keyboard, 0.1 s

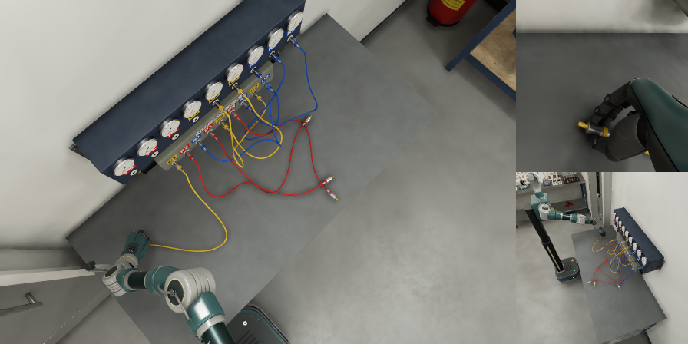R -431 1307 42, -10 99 6, 21 -3 98, 10, tips 13 31 124, 24 54 125, 6 57 124, -10 40 63, -21 39 57. Base. Camera 1322, 0 97 22, 100 0 0

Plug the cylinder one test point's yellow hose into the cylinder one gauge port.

> r8 x10
